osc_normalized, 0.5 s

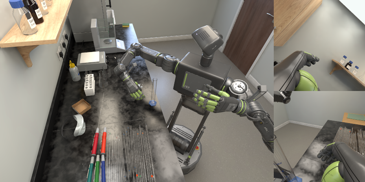R 263 -298 158, -42 41 -81, 66 75 4, 60, tips 15 10 124, 21 85 125, 4 84 125, -12 85 122, -27 86 109. L 378 87 505, -15 -99 3, -93 13 -34, 96, tips 15 12 123, 21 -106 124, 4 -106 125, -13 -107 122, -28 -104 102. Camera 938 150 989, -57 -42 -71, -59 81 0

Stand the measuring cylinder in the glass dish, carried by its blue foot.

[-0.067, 0.100, -0.385, -0.044, 0.018, 0.353, -0.25, 0.000, 0.000, 0.000, 0.000, 0.000, 0.000, 0.000, 0.000, 0.000, 0.000, 0.000, 0.000, 0.000, 0.000, 0.000, 0.002, 0.001, -0.001, 0.000, 0.000, 0.000, -1.00, 0.000, 0.000, 0.000, 0.000, 0.000, 0.000, 0.000, 0.000, 0.000, 0.000, 0.000, 0.000, 0.000, 0.000, 0.000]
